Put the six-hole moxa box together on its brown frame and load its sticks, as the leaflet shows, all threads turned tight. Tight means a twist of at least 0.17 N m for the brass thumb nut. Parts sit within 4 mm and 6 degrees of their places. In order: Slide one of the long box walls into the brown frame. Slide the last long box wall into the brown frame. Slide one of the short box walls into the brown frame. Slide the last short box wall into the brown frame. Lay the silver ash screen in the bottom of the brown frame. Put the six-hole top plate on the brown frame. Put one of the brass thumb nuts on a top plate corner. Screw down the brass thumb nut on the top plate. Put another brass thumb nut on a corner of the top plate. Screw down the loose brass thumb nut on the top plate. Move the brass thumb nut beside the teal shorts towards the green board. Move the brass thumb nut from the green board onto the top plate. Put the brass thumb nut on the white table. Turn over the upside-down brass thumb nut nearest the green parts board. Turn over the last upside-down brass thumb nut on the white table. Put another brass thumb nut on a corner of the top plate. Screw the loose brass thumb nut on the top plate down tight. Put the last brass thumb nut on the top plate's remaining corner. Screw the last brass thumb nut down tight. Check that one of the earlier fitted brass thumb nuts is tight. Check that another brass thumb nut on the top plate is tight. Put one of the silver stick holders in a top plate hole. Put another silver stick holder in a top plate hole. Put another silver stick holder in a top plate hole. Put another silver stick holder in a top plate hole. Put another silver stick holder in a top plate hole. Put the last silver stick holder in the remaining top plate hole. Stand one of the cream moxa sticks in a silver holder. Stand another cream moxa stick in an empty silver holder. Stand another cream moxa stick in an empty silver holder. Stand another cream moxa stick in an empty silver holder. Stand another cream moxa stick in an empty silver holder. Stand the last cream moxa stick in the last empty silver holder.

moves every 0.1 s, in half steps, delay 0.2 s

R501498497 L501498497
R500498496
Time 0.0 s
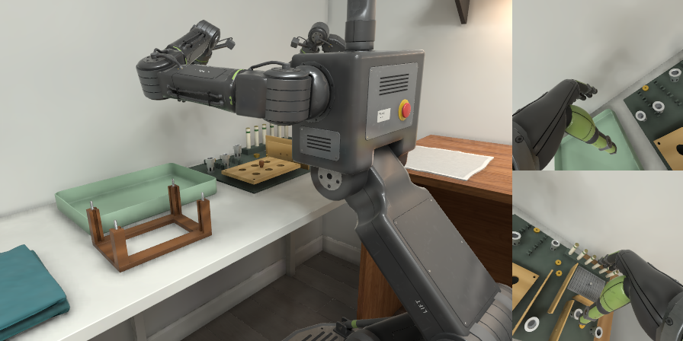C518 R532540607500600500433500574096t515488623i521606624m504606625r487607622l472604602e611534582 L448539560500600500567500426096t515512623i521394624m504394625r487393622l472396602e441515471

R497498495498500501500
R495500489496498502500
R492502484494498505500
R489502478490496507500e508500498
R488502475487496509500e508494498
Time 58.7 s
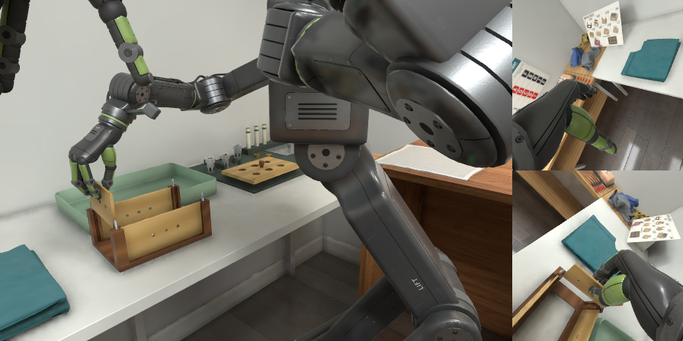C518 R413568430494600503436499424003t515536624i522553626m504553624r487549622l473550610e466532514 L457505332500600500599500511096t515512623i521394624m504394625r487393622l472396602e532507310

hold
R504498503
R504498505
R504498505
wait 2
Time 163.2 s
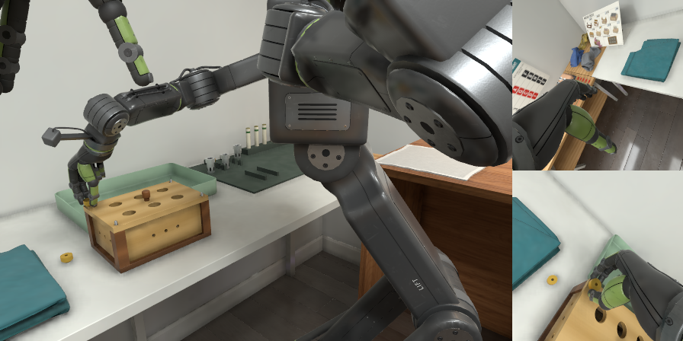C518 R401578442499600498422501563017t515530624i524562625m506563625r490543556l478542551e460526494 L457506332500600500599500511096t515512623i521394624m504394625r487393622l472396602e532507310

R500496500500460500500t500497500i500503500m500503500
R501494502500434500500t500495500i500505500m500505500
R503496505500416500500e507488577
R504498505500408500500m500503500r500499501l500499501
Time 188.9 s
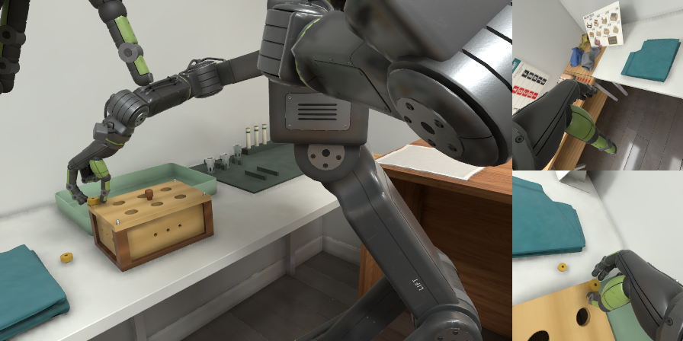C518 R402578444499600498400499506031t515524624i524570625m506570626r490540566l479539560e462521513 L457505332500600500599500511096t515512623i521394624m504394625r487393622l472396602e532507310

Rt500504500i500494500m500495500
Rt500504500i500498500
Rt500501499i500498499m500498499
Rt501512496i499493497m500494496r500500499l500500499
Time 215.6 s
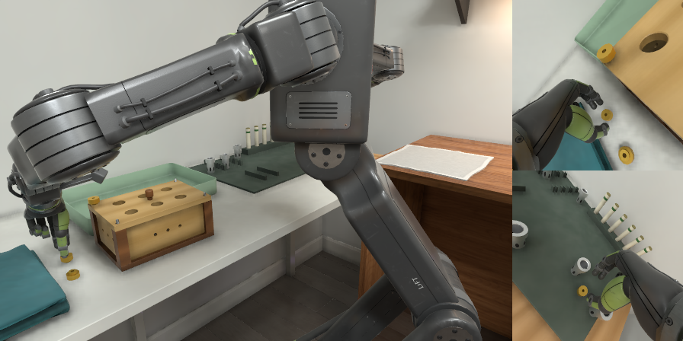C518 R562589620499600501410499543035t515522624i524572625m506572625r490540566l479540559e596516543 L389599429500600500551500414036t515479624i524428625m506428625r490460566l479461560e443524352

L501498497
hold
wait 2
L496510502505498497500
L495522503508498494500
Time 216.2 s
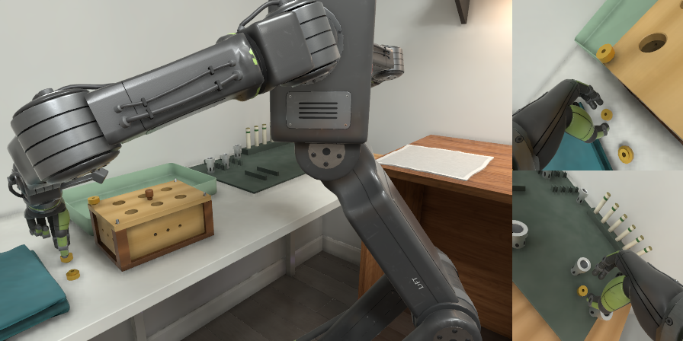C518 R562589621499600501410499543035t515522624i524572625m506572625r490540566l479540559e596516543 L390599429500600500551500414036t515479624i524428625m506428625r490460566l479461560e444523352

L496528502
L497526499502498499500
L501518497
hold
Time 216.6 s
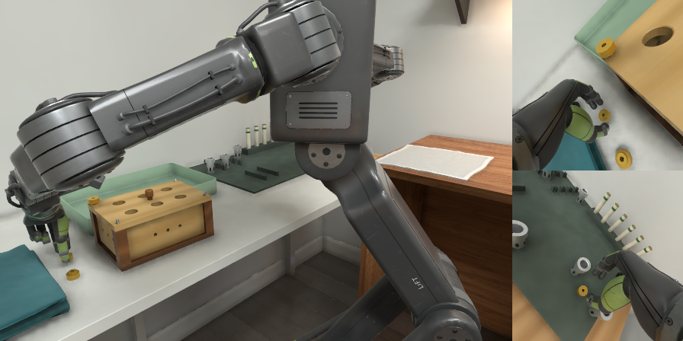C518 R562589621499600501410499543035t515522624i524572625m506572625r490540566l479540559e596516543 L389604430503600503552501415036t515479624i524428625m506428625r490460566l479461560e444527354

hold
Lt500495500i500505500m500505500
hold
Li500505500
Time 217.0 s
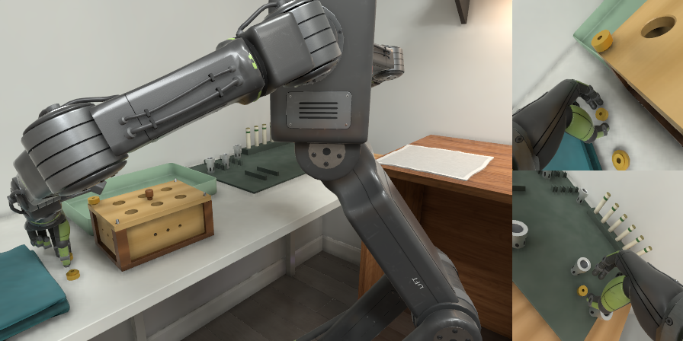C518 R562589621499600501410499543035t515522624i524572625m506572625r490540566l479540559e596516543 L389605430502600504553502415036t515479624i524428625m506428625r490460566l479461560e444528354

Lt500496500i500505500m500505500
Lt500496500i500505500
Lt500496500i500505500m500505500
Lt500495500i500505500m500505500
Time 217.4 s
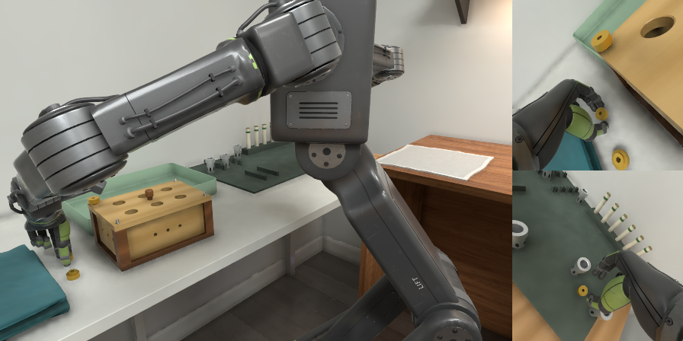C518 R562589621499600501410499543035t515522624i524572625m506572625r490540566l479540559e596516543 L389605429502600503553502415025t515475624i524435625m506435625r490460566l479461560e444528354

Lt500495500i500501500m500505500
Lt500499500m500505500
Lm500505500
Lt500493498i499504499m500501499
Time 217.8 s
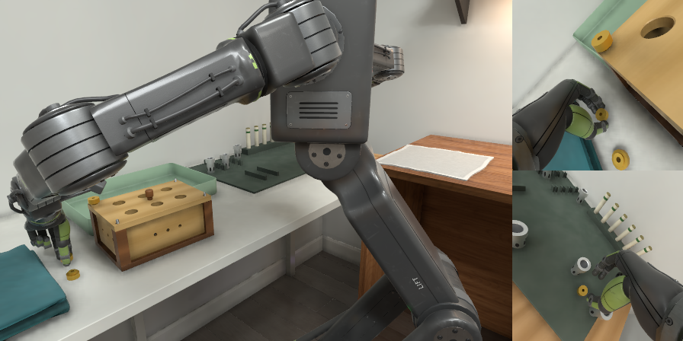C518 R562589621499600501410499543035t515522624i524572625m506572625r490540566l479540559e596516543 L389605429502600503553502415020t515474625i524437626m506440625r490460566l479461560e444528354

Lt501485496i499507498m500503498r500500498l500500498
Lt501478494i499510497m500506496r500500497l501500497
Lt502479494m500508496r500500497
Li498510497r500500497l501499497
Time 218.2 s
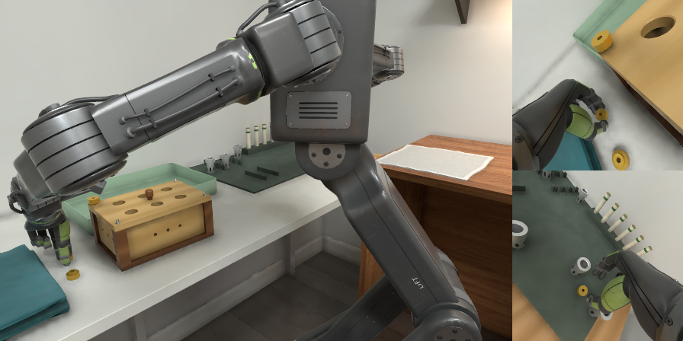C518 R562589621499600501410499543035t515522624i524572625m506572625r490540566l479540559e596516543 L389605430502600503553502415017t515472624i524438625m506441625r490460565l479461558e444528354

Lr500500497
Lr500500497l500500498
Lr500500497l500500498
hold
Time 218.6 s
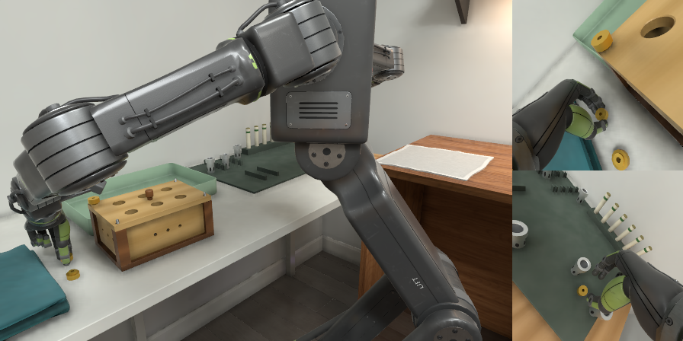C518 R562589621499600501410499543035t515522624i524572625m506572625r490540566l479540559e596516543 L389605430502600503553502415017t515471624i524439626m507441625r490460561l479460555e444528354

L499498498r500499497l500499498
L499478498e496482493
L502452499e497468484
L513424496i498511496r500499499l500499499e501458470
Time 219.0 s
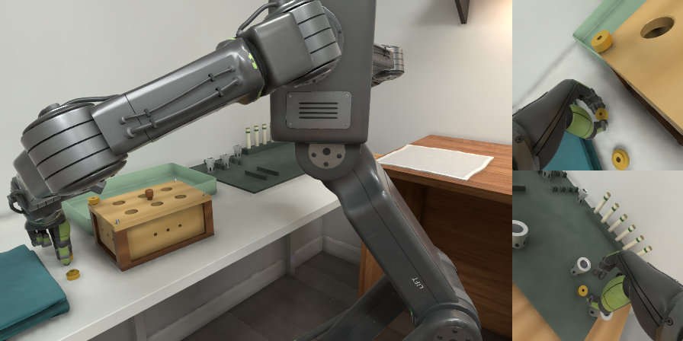C518 R562589621499600501410499543035t515522624i524572625m506572625r490540566l479540559e596516543 L389605429503600503553501415016t515471624i524439626m507441625r490460558l479459553e444528354

L529408490500502500500e508450458
L548408483
L564418480r499499499l500500499
L578428477
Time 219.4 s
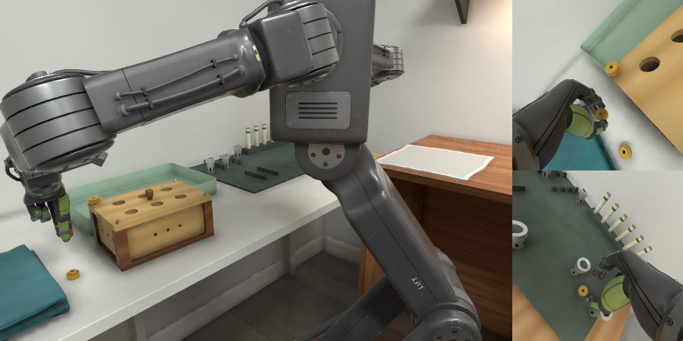C518 R562589621499600501410499543035t515522624i524572625m506572625r490540566l479540559e596516543 L393588428502600503552502415016t515471624i524439625m507441625r490459557l478458552e444519348

L586442476
L593458472
L593474472
L574500479
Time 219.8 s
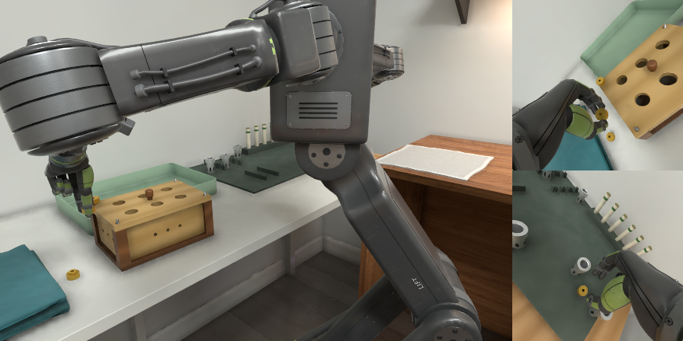C518 R562589620499600501410499543035t515522624i524572625m506572625r490540566l479540559e596516543 L411574423501600503552502415016t515471624i524439625m507441625r490458556l478458551e452511335

L547520488e517498485
L522518494e506500495
hold
hold
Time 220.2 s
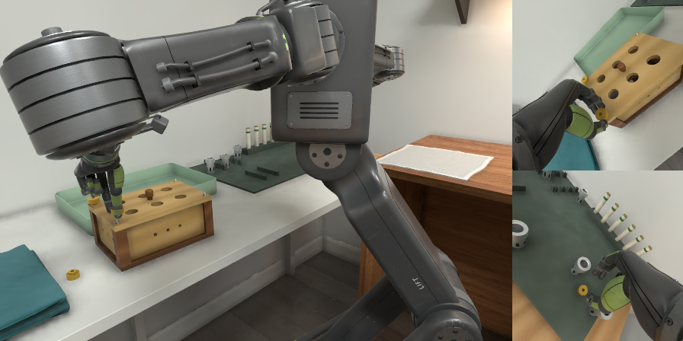C518 R562589620499600501410498543035t515522624i524572625m506572625r490540566l479540559e596516543 L426574420502600503552502415016t515471624i524439625m507441625r490458556l478458551e460510327

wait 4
L498500496
hold
hold
hold
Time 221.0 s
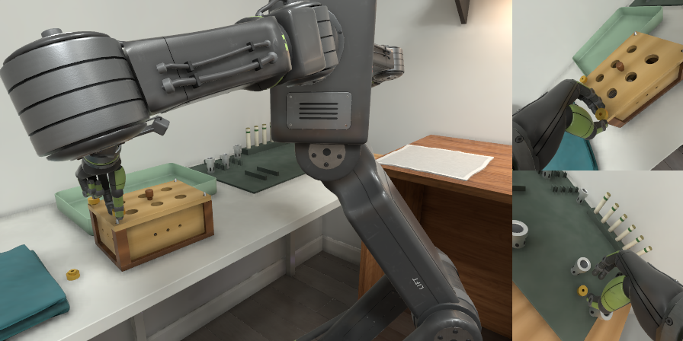C518 R562589621499600501410499543035t515522624i524572625m506572625r490540566l479540559e596516543 L426574419502600503552501415016t515471624i524439625m507441625r490458556l478458551e460510326

L496500500499500498500
L494500501
L492500502497500499500
L494500501
L496502502499500498500
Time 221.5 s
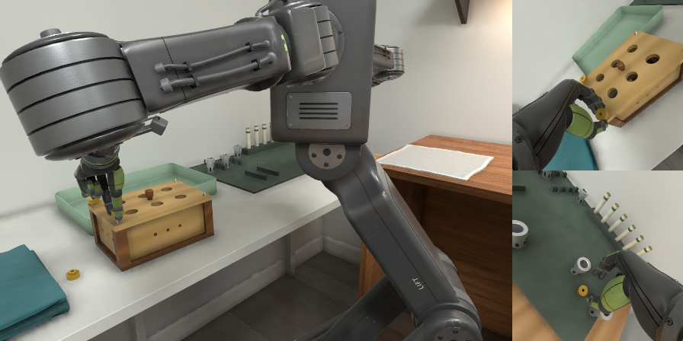C518 R562589621499600501410499543035t515522624i524572625m506572625r490540566l479540559e596516543 L425575420503600502552500415016t515471624i524439625m507441625r490458556l478458551e460510327

L497506499
L499510498
L498510496
L499508498
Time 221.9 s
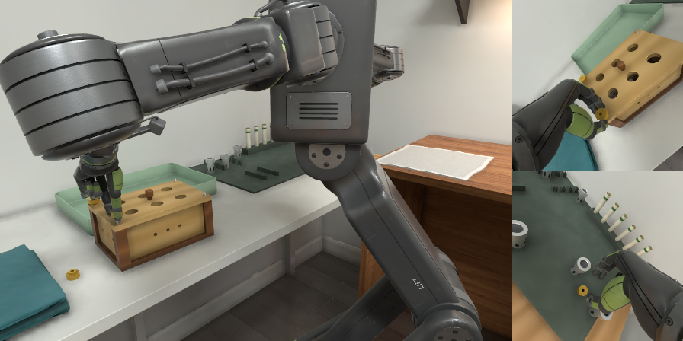C518 R562589621499600501410499543035t515522624i524572625m506572625r490540566l479540559e596516543 L424576420504600501552499415016t515471624i524439625m507441625r490458556l478458551e458511328

L499506498
Lt503480494r500499500
hold
hold
